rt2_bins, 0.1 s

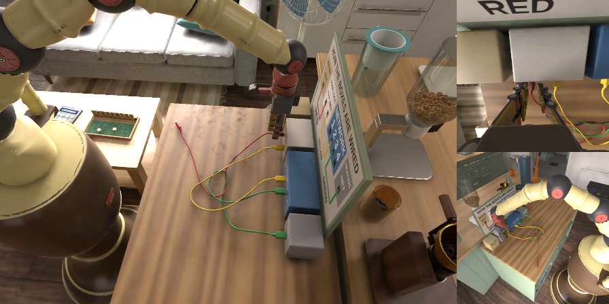R 723 221 58, 0 0 -100, 0 -100 0, 21. Base. Camera 635 -382 768, -6 58 -81, 100 9 -1

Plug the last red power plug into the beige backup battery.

0 120 128 134 128 128 128 214 128 128 128
